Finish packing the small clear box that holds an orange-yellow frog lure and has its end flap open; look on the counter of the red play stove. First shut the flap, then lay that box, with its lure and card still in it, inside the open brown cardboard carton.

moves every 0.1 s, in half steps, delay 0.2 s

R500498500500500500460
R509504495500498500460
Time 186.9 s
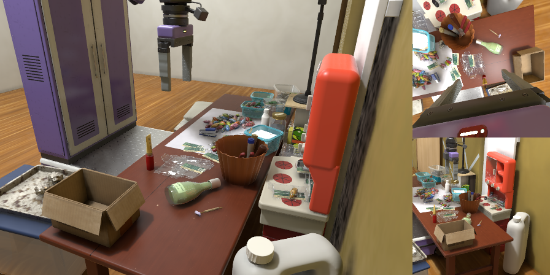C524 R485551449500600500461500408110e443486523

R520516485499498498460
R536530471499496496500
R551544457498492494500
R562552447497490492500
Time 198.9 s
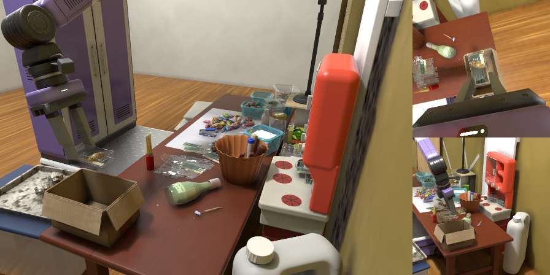C524 R436578397529595488461500408042e450474474

R500536500e501536496
R500534500e500538500
R500532500e498538501
R500534500e499536498
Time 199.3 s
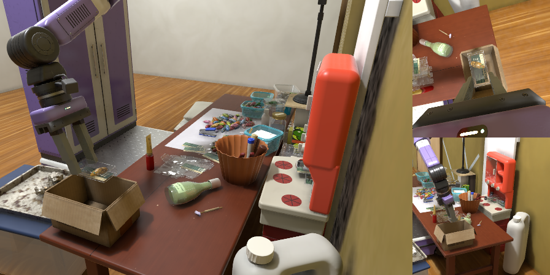C524 R436588397529595488461500408042e451482472

R498534501e499536498
R500532500e498538501
R500534500e500538500
R501536502e500538500
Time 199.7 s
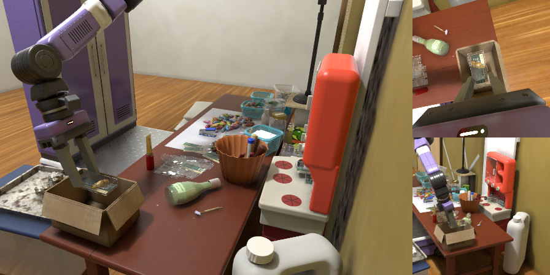C524 R436596397529595488461500408042e451490472

R501534502e498538501
R500534500e498538501
R500534500e498540501
R500536500e499538498
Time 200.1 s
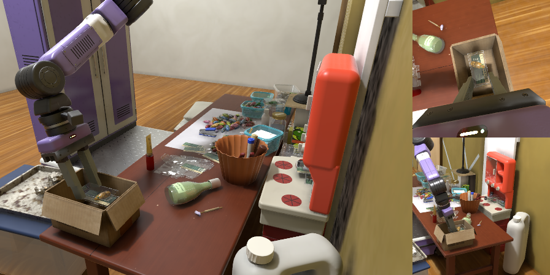C524 R436604397529595488461500408042e451499472

R500536500e501538497
R500534500e500538500
R501534502e498538501
R501532502e497538503
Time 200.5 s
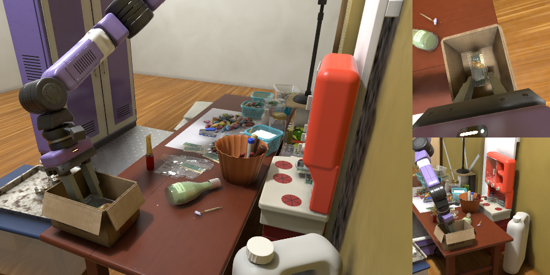C524 R436613397529595488461500408042e451507472

R500524500e492538509
R500514500e489532512
Re492516507
hold
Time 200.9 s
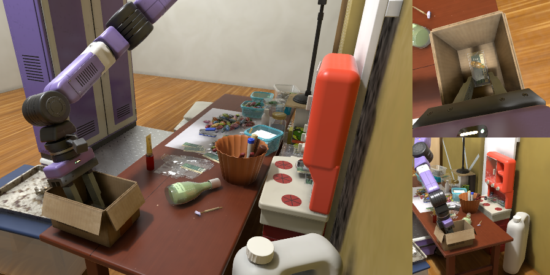C524 R436620397529595488461500408042e450515473

hold
hold
R501498502500500500512
hold
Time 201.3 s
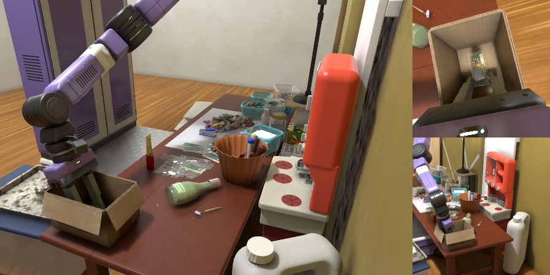C524 R436620397529595488461500408042e449517474

hold
hold
hold
R500488500
R500474500
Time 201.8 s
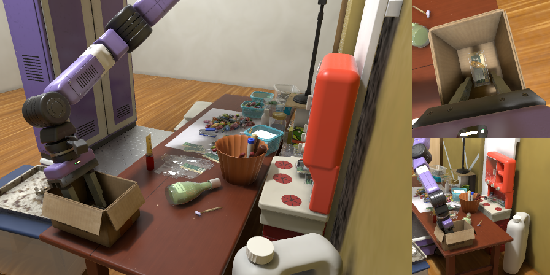C524 R436620397529595488461500408054e449517475

R500452500
R500432500
R498418501
R501412502
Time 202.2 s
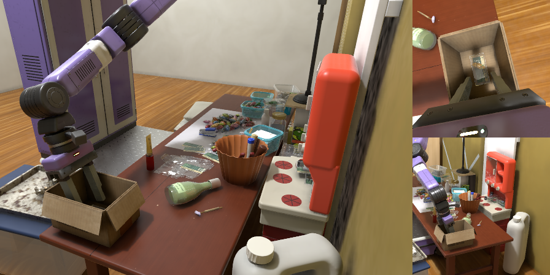C524 R436612397528595488461500408054e446517479

R501414502
R500420500499500498540
R500438500499500498540
R500458500499500498540
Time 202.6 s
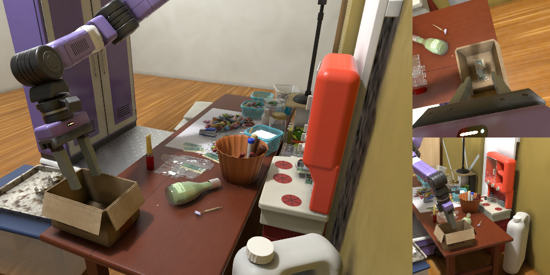C524 R436594397528595488461500408054e438514486

R501478502501500497531
hold
R500496500
hold
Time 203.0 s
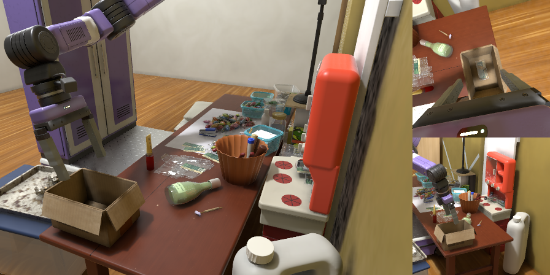C524 R436586397529595488461500408110e435511488

hold
hold
hold
hold
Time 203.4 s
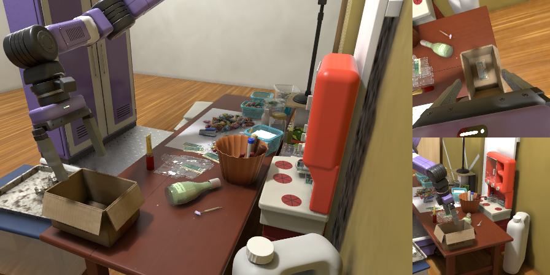C524 R436586397529595488461501408110e435510488

hold
hold
hold
hold
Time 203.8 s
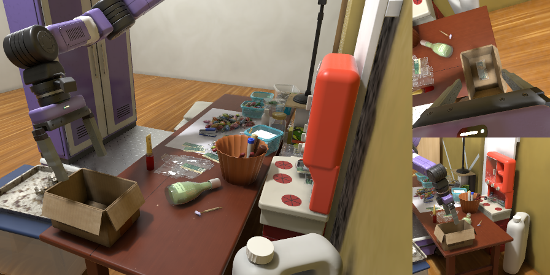C524 R436586397529595488461501408110e435510488

done
